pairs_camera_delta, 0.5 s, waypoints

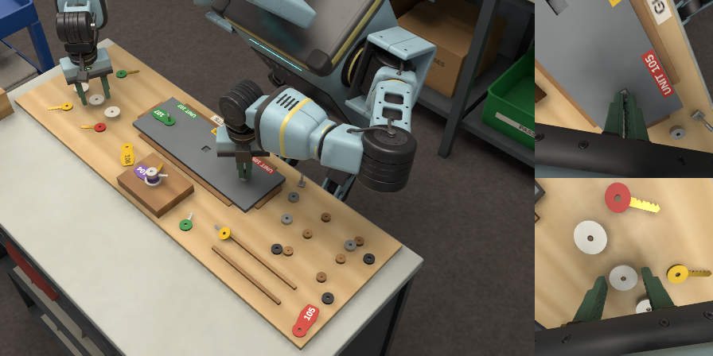R -431 -205 1571, 1 65 76, -92 31 -26, 48. L -50 -14 1393, 0 65 76, 100 -1 0, 5. Base. Camera 1097, 0 -65 -76

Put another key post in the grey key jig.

R: position x=+0 y=+2 z=+2 rotation rx=+0.2 ry=+0.5 rz=+0.5 grip=-20 | L: position x=+0 y=+0 z=+0 rotation rx=-0.5 ry=-0.1 rz=-0.1 grip=+17
